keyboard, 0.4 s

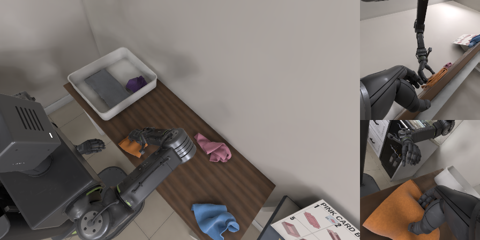R -122 1003 359, 1 100 0, -89 1 45, 43, tips 12 9 105, 17 65 105, 3 65 105, -11 61 102, -23 62 92. L -304 1016 313, 79 57 23, -55 82 -16, 36, tips 12 -15 105, 18 -63 106, 3 -63 105, -11 -64 102, -23 -65 92. Base. Camera 1828, 11 89 45, 99 -13 0

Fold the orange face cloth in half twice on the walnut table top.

R> a11 s8 q1 x1 L> d6 f6 s7 q1 l1
